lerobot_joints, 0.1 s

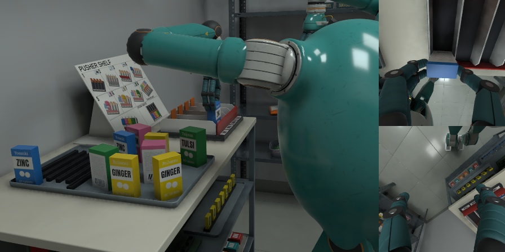R joints 113 83 -53 131 125 -103 -9, 310 -206 247, 0 -1 -100, 0 100 -1, 126, tips 0 -75 146, 12 74 147, -12 74 147. L joints 104 58 -68 109 -81 94 24, 444 113 117, -2 -1 -100, 63 -78 0, 53, tips 0 35 145, 12 -34 147, -12 -34 147. Torso joints 439. Base. Camera -626 830 400, 83 -48 -27, -51 -86 -4
{"right_j1.pos": 113.3, "right_j2.pos": 83.2, "right_j3.pos": -53.0, "right_j4.pos": 131.1, "right_j5.pos": 125.2, "right_j6.pos": -102.8, "right_j7.pos": -9.5, "right_grip.pos": 100, "right_thumb_x.pos": 0.0, "right_thumb_y.pos": -74.9, "right_thumb_z.pos": 145.6, "right_index_x.pos": 11.5, "right_index_y.pos": 73.6, "right_index_z.pos": 146.7, "right_middle_x.pos": -11.5, "right_middle_y.pos": 73.6, "right_middle_z.pos": 146.7, "left_j1.pos": 103.6, "left_j2.pos": 57.6, "left_j3.pos": -67.9, "left_j4.pos": 109.3, "left_j5.pos": -80.9, "left_j6.pos": 93.5, "left_j7.pos": 24.3, "left_grip.pos": 42, "left_thumb_x.pos": 0.0, "left_thumb_y.pos": 35.5, "left_thumb_z.pos": 145.3, "left_index_x.pos": 11.5, "left_index_y.pos": -34.2, "left_index_z.pos": 146.8, "left_middle_x.pos": -11.5, "left_middle_y.pos": -34.4, "left_middle_z.pos": 146.6, "t1.pos": 439.5, "forward.pos": 0.0, "left.pos": 0.0, "turn_left.pos": 0.0}

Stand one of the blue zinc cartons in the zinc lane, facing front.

{"right_j1.pos": 113.3, "right_j2.pos": 83.2, "right_j3.pos": -53.0, "right_j4.pos": 131.1, "right_j5.pos": 125.2, "right_j6.pos": -102.8, "right_j7.pos": -9.5, "right_grip.pos": 100, "right_thumb_x.pos": 0.0, "right_thumb_y.pos": -74.9, "right_thumb_z.pos": 145.6, "right_index_x.pos": 11.5, "right_index_y.pos": 73.6, "right_index_z.pos": 146.8, "right_middle_x.pos": -11.5, "right_middle_y.pos": 73.6, "right_middle_z.pos": 146.8, "left_j1.pos": 103.5, "left_j2.pos": 57.6, "left_j3.pos": -67.9, "left_j4.pos": 109.3, "left_j5.pos": -81.0, "left_j6.pos": 93.4, "left_j7.pos": 24.3, "left_grip.pos": 46, "left_thumb_x.pos": 0.0, "left_thumb_y.pos": 38.8, "left_thumb_z.pos": 145.5, "left_index_x.pos": 11.5, "left_index_y.pos": -37.2, "left_index_z.pos": 146.9, "left_middle_x.pos": -11.5, "left_middle_y.pos": -37.3, "left_middle_z.pos": 146.6, "t1.pos": 439.4, "forward.pos": 0.0, "left.pos": 0.0, "turn_left.pos": 0.0}
